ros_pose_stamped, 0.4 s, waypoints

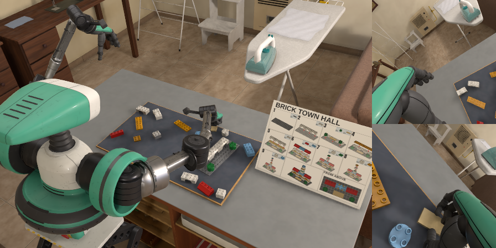R 721 -156 10, 0 1 -100, 97 24 1, 16, tips 17 25 106, 17 67 108, 6 44 70, -9 40 63, -21 39 56. L 557 215 446, 0 0 -100, -100 0 0, 96, tips 15 12 123, 21 -106 124, 4 -106 125, -13 -107 122, -28 -104 102. Base. Camera -446 -755 1148, 65 41 -64, 47 -88 -8
right_pose: {position: {x: 0.7208, y: -0.1557, z: 0.0096}, orientation: {x: -0.618, y: -0.786, z: -0.006, w: 0.004}}
right_gripper: {position: 0.0156}
right_thumb: {thumb_x: 0.0169, thumb_y: 0.0247, thumb_z: 0.1065}
right_index: {index_x: 0.0174, index_y: 0.0670, index_z: 0.1077}
right_middle: {middle_x: 0.0062, middle_y: 0.0437, middle_z: 0.0704}
right_ring: {ring_x: -0.0095, ring_y: 0.0401, ring_z: 0.0628}
right_little: {little_x: -0.0206, little_y: 0.0390, little_z: 0.0562}
left_pose: {position: {x: 0.5568, y: 0.2152, z: 0.4460}, orientation: {x: -0.707, y: 0.707, z: 0.001, w: 0.000}}
left_gripper: {position: 0.0960}
left_thumb: {thumb_x: 0.0151, thumb_y: 0.0120, thumb_z: 0.1231}
left_index: {index_x: 0.0211, index_y: -0.1057, index_z: 0.1242}
left_middle: {middle_x: 0.0040, middle_y: -0.1062, middle_z: 0.1253}
left_ring: {ring_x: -0.0125, ring_y: -0.1069, ring_z: 0.1215}
left_little: {little_x: -0.0281, little_y: -0.1044, little_z: 0.1022}
base: {forward: 0.0000, left: 0.0000, turn_left: 0.000}

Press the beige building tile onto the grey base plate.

right_pose: {position: {x: 0.6834, y: -0.1871, z: 0.0436}, orientation: {x: -0.512, y: -0.858, z: -0.036, w: -0.012}}
right_gripper: {position: 0.0011}
right_thumb: {thumb_x: 0.0168, thumb_y: 0.0294, thumb_z: 0.1044}
right_index: {index_x: 0.0184, index_y: 0.0596, index_z: 0.1046}
right_middle: {middle_x: 0.0062, middle_y: 0.0438, middle_z: 0.0663}
right_ring: {ring_x: -0.0095, ring_y: 0.0402, ring_z: 0.0591}
right_little: {little_x: -0.0206, little_y: 0.0393, little_z: 0.0533}
left_pose: {position: {x: 0.5568, y: 0.2150, z: 0.4461}, orientation: {x: -0.707, y: 0.707, z: 0.001, w: 0.000}}
base: {forward: 0.0001, left: 0.0000, turn_left: 0.000}
